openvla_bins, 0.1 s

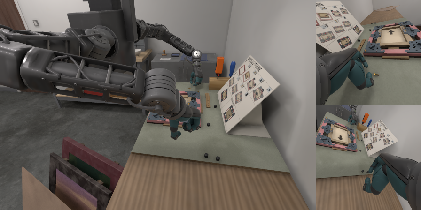R 78 92 517, 5 85 52, 73 -39 57, 10, tips 17 29 106, 17 65 108, 6 43 74, -10 40 66. L 253 -144 1205, -26 87 41, -32 -48 82, 10, tips 18 -30 107, 17 -65 108, 6 -44 74, -10 -40 66. Base. Camera 1392, -5 -85 -52

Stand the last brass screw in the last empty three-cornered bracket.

128 128 128 128 128 128 26 128 128 128 128 128 128 128 128 128 128 128 128 127 130 129 128 138 138 26 128 128 128 128 128 128 128 128 128 128 128 128 128 128 128
